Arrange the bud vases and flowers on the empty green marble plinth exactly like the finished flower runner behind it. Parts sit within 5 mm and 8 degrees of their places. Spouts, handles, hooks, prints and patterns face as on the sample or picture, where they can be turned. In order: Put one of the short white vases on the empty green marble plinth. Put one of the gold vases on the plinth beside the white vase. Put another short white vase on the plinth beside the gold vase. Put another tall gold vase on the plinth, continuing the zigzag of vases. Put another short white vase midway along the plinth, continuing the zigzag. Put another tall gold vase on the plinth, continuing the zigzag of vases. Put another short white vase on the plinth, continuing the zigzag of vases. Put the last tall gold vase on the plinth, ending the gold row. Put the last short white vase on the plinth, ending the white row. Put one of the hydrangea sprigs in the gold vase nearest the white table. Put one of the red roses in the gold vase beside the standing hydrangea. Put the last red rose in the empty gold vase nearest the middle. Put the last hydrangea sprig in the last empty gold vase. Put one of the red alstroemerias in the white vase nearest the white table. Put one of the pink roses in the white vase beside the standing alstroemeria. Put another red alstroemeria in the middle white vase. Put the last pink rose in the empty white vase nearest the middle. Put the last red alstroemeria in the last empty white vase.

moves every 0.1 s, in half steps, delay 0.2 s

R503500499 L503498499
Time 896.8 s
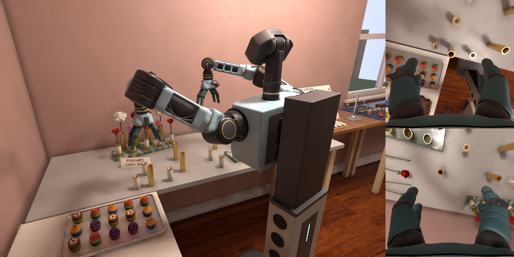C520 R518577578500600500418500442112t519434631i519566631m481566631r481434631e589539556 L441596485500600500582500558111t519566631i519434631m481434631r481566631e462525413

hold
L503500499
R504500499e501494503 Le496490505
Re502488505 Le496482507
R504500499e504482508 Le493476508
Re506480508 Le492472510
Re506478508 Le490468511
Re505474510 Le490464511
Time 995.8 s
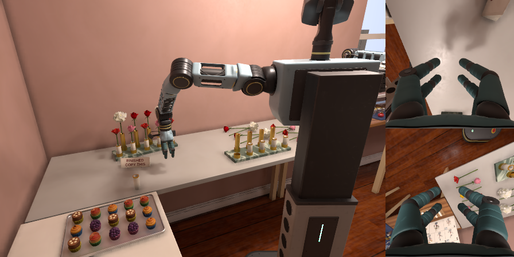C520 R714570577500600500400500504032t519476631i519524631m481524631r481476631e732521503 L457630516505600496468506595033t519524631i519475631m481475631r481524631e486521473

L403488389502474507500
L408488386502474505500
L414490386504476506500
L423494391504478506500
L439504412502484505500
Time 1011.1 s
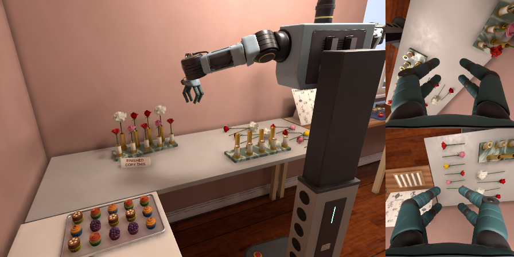C520 R677540631500600500406500467032t519476631i519524631m481524631r481476631e720491568 L492570564500600500418500557035t518525631i519474631m481475631r481526631e499518488

B537477579
B535478576
B533479571
B530481565
B527483558
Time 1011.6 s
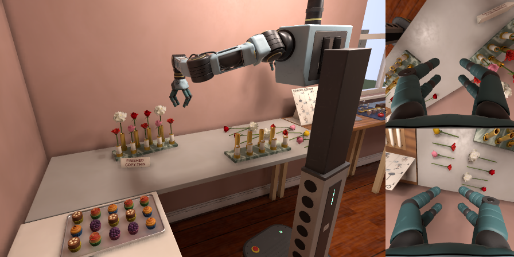C520 R635540662500600500419500442032t519476631i519524631m481524631r481476631e695491614 L477571545500600500405500532035t518525631i519474631m481475631r481526631e505517473

B523485549
B518488539
B513491529
B507495518
B503498507
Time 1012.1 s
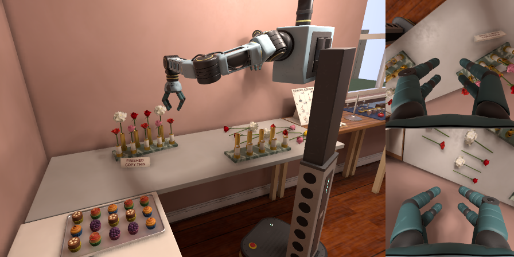C520 R607540674501600500430500429032t519476631i519524631m481524631r481476631e674491637 L471571532500600500401500515035t518525631i519474631m481474631r481526631e511517466

hold
hold
hold
hold
hold
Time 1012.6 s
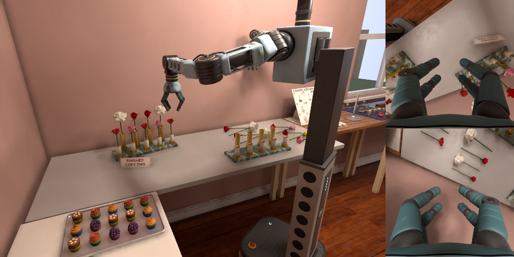C520 R605540674500600500431500428032t519476631i519524631m481524631r481476631e673491638 L470570531500600500401500514035t518525631i519474631m481475631r481526631e511517466

hold
hold
R502500494
R502514482
R498532468497496501500
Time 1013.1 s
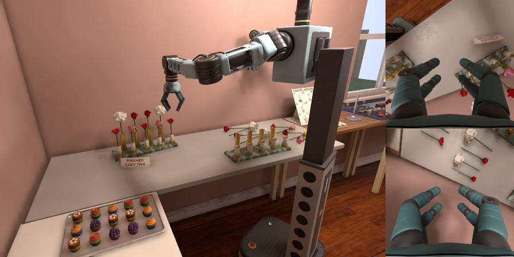C520 R605540674500600500431500428032t519476631i519524631m481524631r481476631e673491638 L470570531500600500401500514035t518525631i519474631m481474631r481526631e511517466

R498554451493486502500
R497570440487474502500
R498582432484462505500
R499590428482456504500
R501596424482452504500
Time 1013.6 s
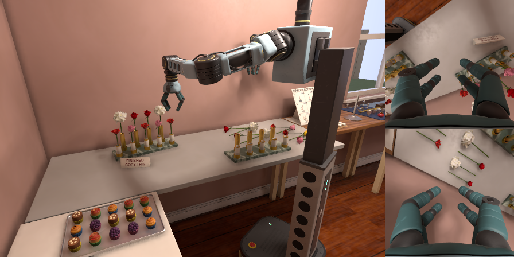C520 R604550665500600495439496421032t519476631i519524631m481524631r481476631e675494638 L470571531500600500401500514035t518525631i519474631m481475631r481526631e511518466

R501602424484450505500
R501608422484450505500
R500612420486450504500
R499614417489450502500e472526507
R497618415491450501500
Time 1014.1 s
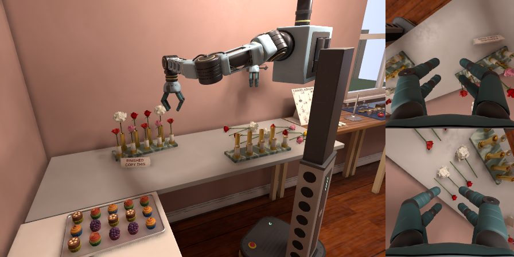C520 R604571650501599483469484406032t519476631i519524631m481524631r481476631e675500638 L470570531500600500401500514035t518525631i519474631m481475631r481526631e511518466

R496618414494450500500
R492620411497450497500
R487616407499452496500
R480614402500454494500
R475610401503456491500
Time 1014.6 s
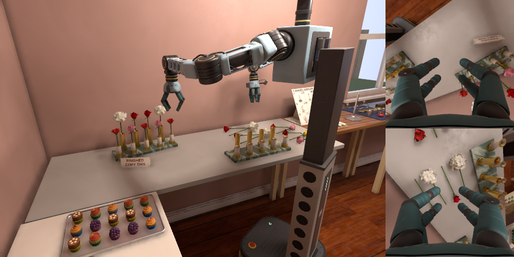C520 R602595633509598481503481402032t519476631i519524631m481524631r481476631e666507640 L470570531500600500401500514035t518525631i519474631m481475631r481526631e511517466

R473608400506458489500
R477610412506462489500e391560480
R485610425505470491500
R497598448504480493500
R505578468
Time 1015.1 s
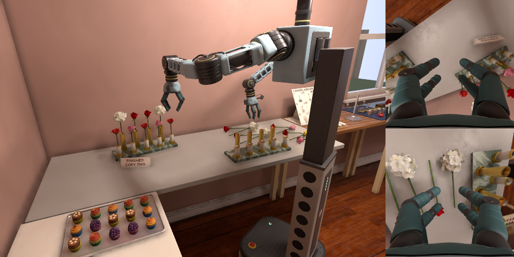C520 R598618615521597487528482406032t519476631i519524631m481524631r481476631e646519637 L470571531500600500401500514035t518525631i519474631m481474631r481526631e511518466

R508550484
R509526492
hold
R504504499
hold
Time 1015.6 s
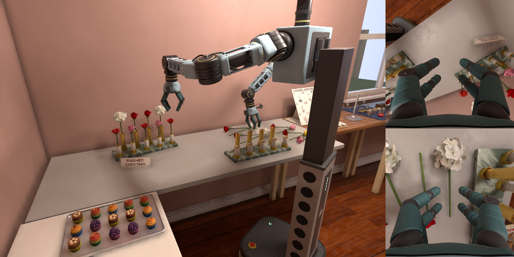C520 R598628611523597490532482407032t519476631i519524631m481524631r481476631e640525634 L470571531500600500401500514035t518525631i519474631m481475631r481526631e511518466

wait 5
R504498501
hold
hold
hold
R507514498t500505500i500495500m500495500r500505500
R510528497
R515548494t500505500i500495500m500495500r500505500
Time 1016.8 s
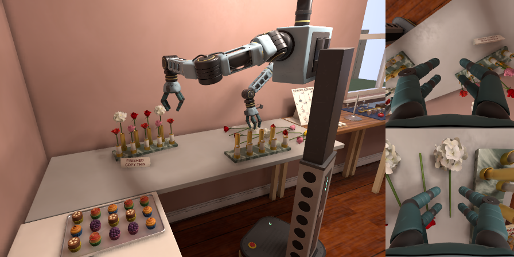C520 R598628611523597490532482407032t519476631i519524631m481524631r481476631e641525634 L470571531500600500401500514035t518525631i519474631m481474631r481526631e511518466

R517562493t500505500i500495500m500495500r500505500
R520570490t500505500i500495500m500495500r500505500
R520570492501500503500t500505500i500495500m500495500r500505500
R517558493t500505500i500495500m500495500r500505500
R514544496t500505500i500495500m500495500r500505500
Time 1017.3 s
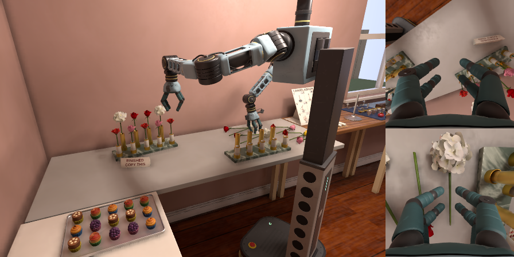C520 R601639610524597489532482407016t519484631i519516631m481516631r481484631e639532630 L470571531500600500401500514035t518525631i519474631m481475631r481526631e511518466

R510526497t500505500i500495500m500495500r500505500
R505512498t500505500i500495500m500495500r500505500
Rt500505500i500495500m500495500r500505500
Rt500500499i500499500m500499500r500505500
Rt500503498i500495498m500495498r500504498
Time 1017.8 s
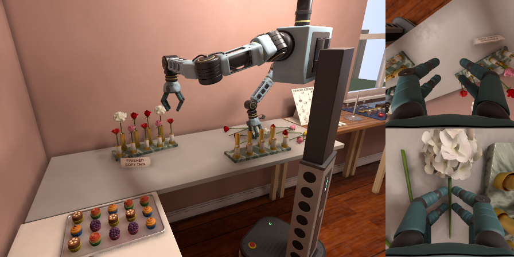C520 R603646609523597490532483407003t519491631i519511632m481510631r481490631e639535628 L470571531500600500401500514035t518525631i519474631m481475631r481526631e511518466

Rt500506497i500490496m500490496r500508496
R503490499
R503470499497498501500i500491496m500491496
R501454498496490505500m500492496
R499452497494478513500
R497458497493468521500r500508496
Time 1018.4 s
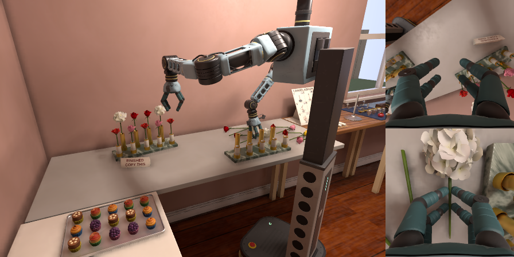C520 R603644609522597490533482407001t519492631i519509631m481509631r481491631e640533630 L470571531500600500401500514035t518525631i519474631m481474631r481526631e511518466

R496466494492462525500e531468521
R496470494492460529500e530470519
R496472494494460530500
R496474494493460532500
R494474494493460532500
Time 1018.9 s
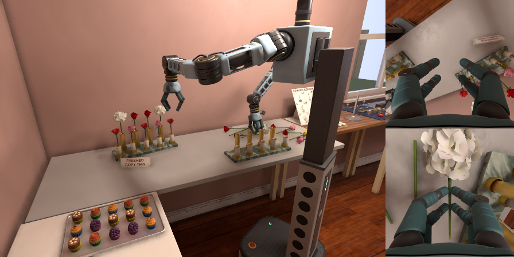C520 R601636609510599489555485418001t519491631i519509631m481509631r481491631e646527634 L470571531500600500401500514035t518525631i519474631m481475631r481526631e511517466

R494476494495460534500
R492476493495462534500
R492476493497464535500
R490474492496464537500
R491474490498466537500
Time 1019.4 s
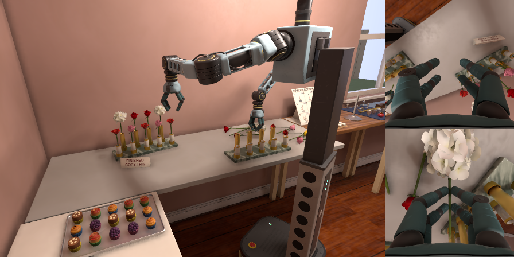C520 R599632607492599485577497437001t519491631i519509631m481509631r481491631e655523637 L470571531500600500401500514035t518525631i519474631m481475631r481526631e511517466

R491474490497466539500e551494500
R491474490499468540500
R489474490498468542500
R487472489498470542500
R487474487500472542500
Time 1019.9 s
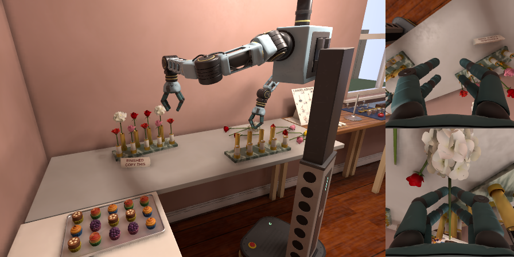C520 R596626606471593479588518456001t519492631i519509631m481509631r481491631e664521637 L470571531500600500401500514035t518525631i519474631m481475631r481526631e511518466

R486472487500474544500
R486472487502474545500
R484470486501476547500
R484470486503478547500
R482470483503480547500
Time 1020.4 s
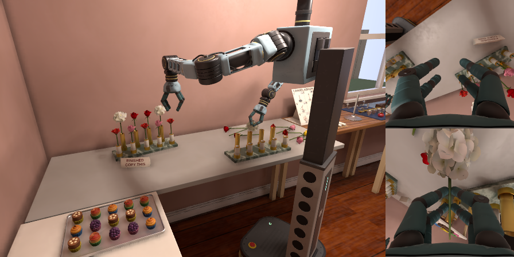C520 R592621603449581471586544474001t519492631i519509631m481508631r481491631e669519637 L470571531500600500401500514035t518525631i519474631m481475631r481526631e511518466

R481470481502482549500
R482468479502486549500
R480466478504488550500e522528484
R478466478506492551500m500494498
R478464478508494551500
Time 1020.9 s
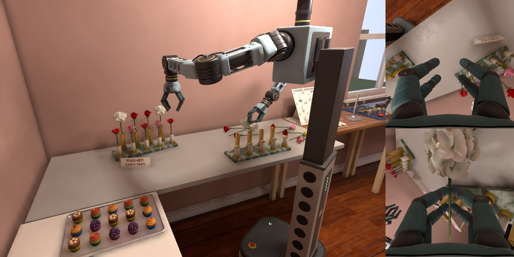C520 R588614600429562465569571485001t519492631i519509631m481508631r481491631e671521636 L470571531500600500401500514035t518525631i519474631m481475631r481526631e511518466

R477462475512498551500
R477460475515502549500
R474458472517506550500
R474458472518510546500
R474458470521512545500
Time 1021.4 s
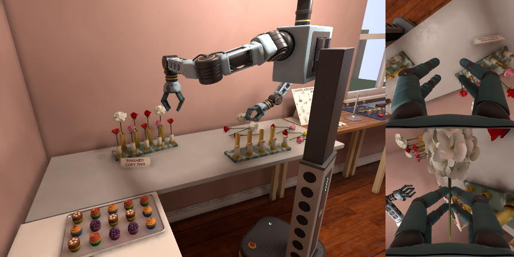C520 R582606595414537466542591493001t519492631i519509631m481509631r481491631e676528631 L470571531500600500401500514035t518525631i519474631m481475631r481526631e511517466

R475456468526516541500
R476456466529520538500
R477456467533522534500
R477458467535524529500
R479460468538524526500
